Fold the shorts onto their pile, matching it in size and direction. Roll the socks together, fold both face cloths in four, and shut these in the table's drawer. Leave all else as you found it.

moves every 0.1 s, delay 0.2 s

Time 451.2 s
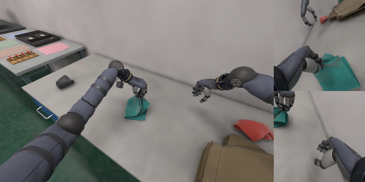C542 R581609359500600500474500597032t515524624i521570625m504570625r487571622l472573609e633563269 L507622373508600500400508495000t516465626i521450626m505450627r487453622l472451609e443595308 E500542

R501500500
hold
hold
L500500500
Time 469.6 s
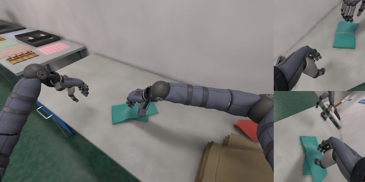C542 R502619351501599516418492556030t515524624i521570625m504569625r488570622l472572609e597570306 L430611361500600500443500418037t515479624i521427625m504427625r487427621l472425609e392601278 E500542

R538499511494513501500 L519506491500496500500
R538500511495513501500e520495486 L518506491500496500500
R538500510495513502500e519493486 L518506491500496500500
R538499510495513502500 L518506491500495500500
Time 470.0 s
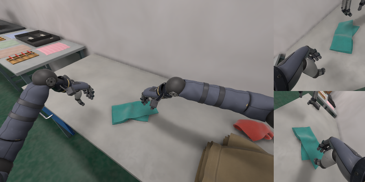C542 R519619355501600506431496572030t515524624i521570625m504569625r488570622l472572609e607569300 L438613357500600500449500414037t515479624i521427625m504427625r487427621l472425609e393604276 E500542

R538501510497511501500 L518507492500494500500
R538503510498508500500 L518508492500494500500
R537504510499507499500 L518509492500494500500
R537506509500506499500 L518510492500494500500
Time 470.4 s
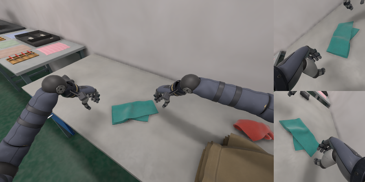C542 R534619359499600501444499583030t515524624i521570625m504569625r488570622l472572609e615567294 L445616353500600500455500411037t515479624i521427625m504427625r487427621l472425609e396608275 E500542

R537508509500506500500 L517510492500494500500
R535508509500506500500 L517509492500494500500
R528506508501505500500 L514508494500495500500
R519505506500504500500 L510506496500496500500
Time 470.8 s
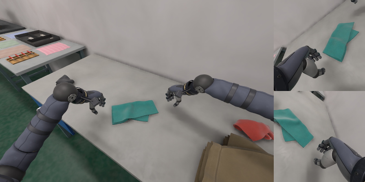C542 R553622363499600500453500588030t515524624i521570625m504569625r488570622l472572609e621568287 L454620349500600500465500406037t515479624i521427625m504427625r487427621l472425609e400612274 E500542

R509503503 L504503498
hold
R500499500
hold
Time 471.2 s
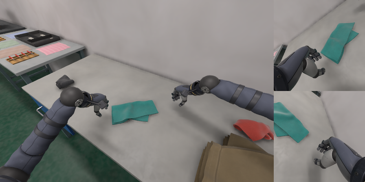C542 R560624365499600500458500591030t515524624i521570625m504569625r488570622l472572609e623568284 L457622348500600501470500405037t515479624i521427625m504427625r487427621l472425609e403615274 E500542

R499500500m500501500r500498500l501499500 L501500500t500502500i500498500m500498500r500498500l501498500
R494502500t500505499i500498500m500499500e498499503 L503502501500499500500
R487505501501499500500t500501500r500499500e495499507 L506505502500498500500i500499500m500499500l500498500
R480508503t500504499m500499500 L509509504500496500500
R476510503501499500500t500499500m500499500 L512511506500495500500
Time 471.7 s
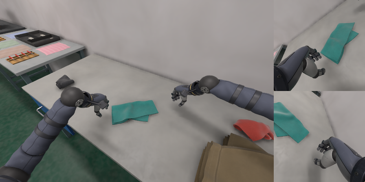C542 R559624366500600500458500591029t515525624i521569625m504570625r488568622l473571609e623568285 L458623348500600500470500405039t515480624i521426625m504426625r487426621l473424609e403615274 E500542

R474512503501498500500t500503500i500498500 L514512506501495500500
R473512503t500508499i500496499m500498500 L514512506501495500500
R473511503501499500500t501513497i500493498m500497499 L514512505501495500500
R473511504501499500500t500496501i500502501m500500501 L513512506501494500500
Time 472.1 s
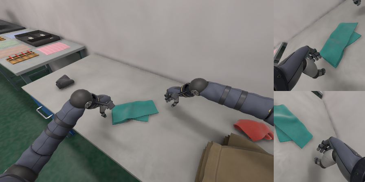C542 R549628367500600501455499590025t515527624i521567625m504568625r488568622l473571609e618570290 L463627350500600501477501403040t515481624i521426625m504426625r487425621l472423609e408617275 E500542

R474511504501499500500t499491502i500504501m500501501 L514512506501494499500
R475510503501498500500 L514512505501495499500
R480508502 L510509504500496500500
R486506501t500499500 L507506503500497500500
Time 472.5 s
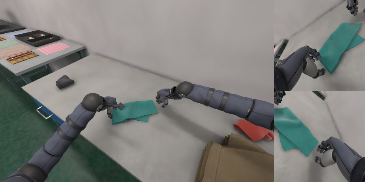C542 R537634369500600502454498589022t515529624i521566625m504567625r488568622l473571609e611574296 L469633353501600502485502401040t515481624i521426625m504426625r487425621l472423609e415620276 E500542

R493503500 L504503501
hold
hold
R500506500500500501500 L499506500
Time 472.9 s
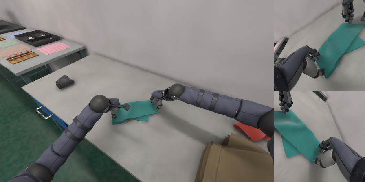C542 R530636369500600503453497588027t515526624i521567625m504567626r488568622l473571609e606577299 L473636354501600502490502401040t515481624i521426625m504426625r487425621l472423609e418622277 E500542

R500512500 L499513500
R500514500e498503500 L500515500
R500513500 L500513501
R500508500 L500508501501500501500
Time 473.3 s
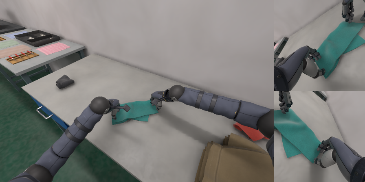C542 R530639369499600503453497588027t515526624i521567625m504567626r488568622l473571609e606578299 L472639354501600502490502401040t515481624i521426625m504426625r487425621l472423609e418622275 E500542

hold
L500500499500500500500
hold
hold
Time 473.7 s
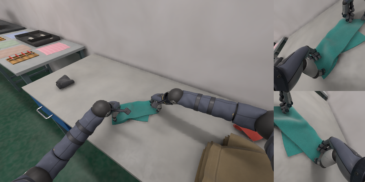C542 R530643369499600503453497588027t515526624i521567625m504567626r488568622l473571609e605579299 L472643355500600503490503401040t515481624i521426625m504426625r487425621l472423609e418623274 E500542

R500501500
R500502500 L500501500
R499503500
R499503500 L500501500
R500504500 L500502500
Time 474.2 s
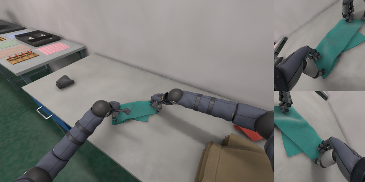C542 R530643369499600503453497588027t515526624i521567625m504567626r488568622l473571609e605580299 L472643355500600503490503401040t515481624i521426625m504426625r487425621l472423609e418623274 E500542

R500504500
R500505500m500501500
Ri500501501
hold
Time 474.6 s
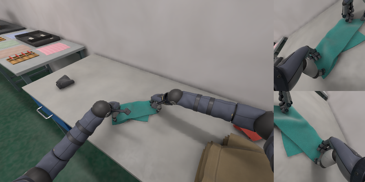C542 R530644370499600503453497588027t515525624i521567625m504567625r488568622l473571609e605580299 L472643355500600503490503401040t515480624i521426625m504426625r487425621l472423609e418623274 E500542

hold
Rt500505500i500494500m500495500r500495500l500495500 Lt500495500i500505500m500505500r500505500l500504500
R500505500 L500502501
Rt500505500i500493500m500495500r500495500l500495500 L500502502t500495500i500505500m500505500r500505500l500505500
R500505500t500505500i500493499m500495500r500495500l500495500 L500501502t500496500i500505500m500505500r500505500l500505500
R500505500i500493499m500495500r500495500l500495500 L500501502t500496500i500505500m500505500l500505500
